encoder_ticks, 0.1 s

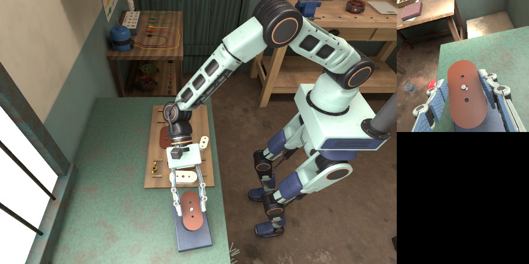R joints -16 55 -3 87 -112 -60 -132, 526 347 132, -15 76 -63, 99 16 -4, 57. Torso joints 412. Base. Camera 533 640 814, -4 -65 -76, -100 2 3
1862,2675,2009,3041,772,1360,542,57,412,0,0,2048

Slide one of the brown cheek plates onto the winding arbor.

1855,2684,1998,3039,783,1357,532,45,412,0,0,2048
